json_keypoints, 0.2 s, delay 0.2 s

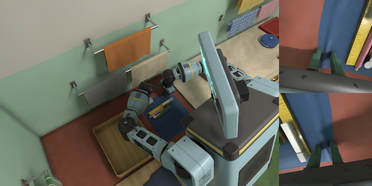R 513 -96 13, 1 1 -100, 99 -11 1, 24. L 532 76 13, 0 0 -100, -100 8 0, 24. Base. Camera -16 511 1220, 45 -32 -83, -61 -79 -3
{"right": {"points": [511.9, -97.2, 133.4, 491.1, -94.1, 13.2, 534.8, -98.8, 13.6]}, "left": {"points": [532.8, 76.0, 133.5, 510.3, 77.9, 13.6, 554.4, 74.2, 13.4]}, "base": [0.0, 0.0, 0.000]}

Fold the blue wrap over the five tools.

{"right": {"points": [508.3, -97.0, 129.4, 489.8, -94.4, 9.6, 524.8, -98.1, 9.3]}, "left": {"points": [527.0, 77.2, 129.9, 508.3, 78.5, 10.1, 543.5, 75.6, 9.8]}, "base": [-0.1, 0.0, 0.000]}
